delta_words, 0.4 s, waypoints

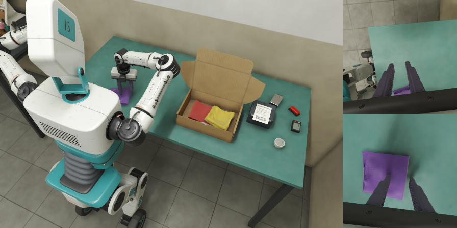R -252 984 958, -6 100 0, 99 6 -9, 49. L -532 840 1035, 0 100 0, 33 0 94, 30. Base. Camera 1018, 0 77 63, 100 -1 0

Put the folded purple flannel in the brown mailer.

R left 2 down 18 ccw 1 L right 0 B500500500
